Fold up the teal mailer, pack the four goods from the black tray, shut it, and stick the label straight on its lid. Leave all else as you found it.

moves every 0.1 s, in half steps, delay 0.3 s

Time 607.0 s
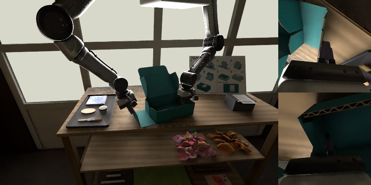C525 R570615442500600500407500464009e621526490 L488604411531594512412533466000e430497380

L508504503500500500540
L514478506500500500540
L517464506500500500540
L517464506500500500540
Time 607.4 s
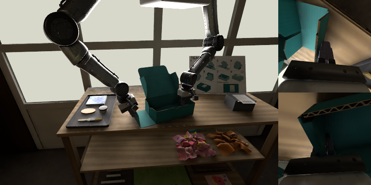C525 R570615442500600500407500464009e621526490 L490611411532594512412534466000e433501382

L518468507501500499540
L521472507503500497537
L525478509501500496500
L527482510501500496500
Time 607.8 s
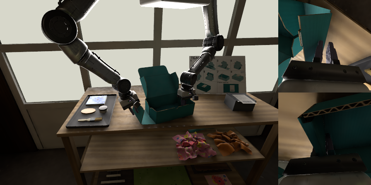C525 R570615442500600500407500464009e621526490 L492605412532594512412534466018e432499380

L530486510502500493500
L531492512504500490500
L538496513506500486500
L542500515506500486500
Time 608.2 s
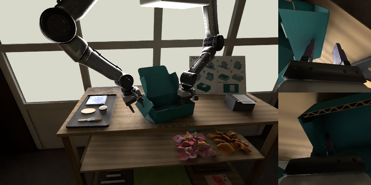C525 R570615442500600500407500464009e621526490 L497600414534593513413536467054e432498379

L546502516503500489500e514524514
L545504515500500497500e520526514
L539506515499500504500e527526507
L535508513497500511494
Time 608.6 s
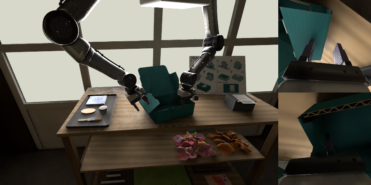C525 R570615442500600500407500464009e621526490 L504599417542589516417545468054e434501380

L530508510494500517500
L524508507491502523489
L517508506487500532500
L513510504485500539500
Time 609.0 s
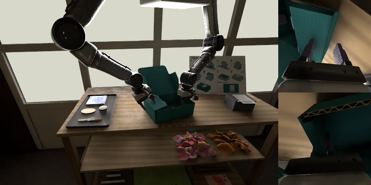C525 R570615442500600500407500464009e621526490 L513600420541590516416544468055e439506382

L508506503491500528500
L501504501496500513500
hold
hold
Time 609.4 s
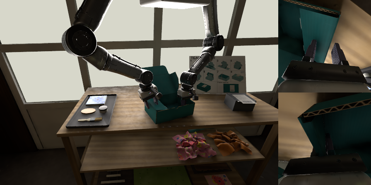C525 R570615442500600500407500464009e621526490 L517601421522597508409524465044e448511381

L497516500493500521491
L496528501488502537481
L497530503490502530500
L489528500496500513473
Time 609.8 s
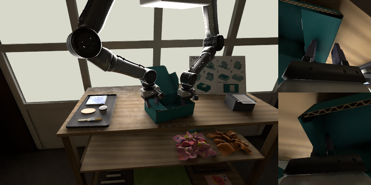C525 R570615442500600500407500464009e621526491 L517601422517598506408519465044e450513382

L486526497
R501508501 L487526496500500503478
L489524497
L489526497e500506511
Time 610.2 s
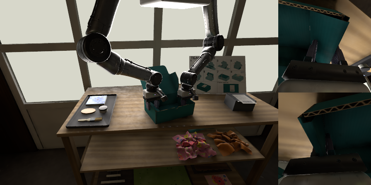C525 R570615442500600500407500464009e621526491 L517606422501600500406501465035e458517384

L493526498
L493524498500500500484
L494516497
hold
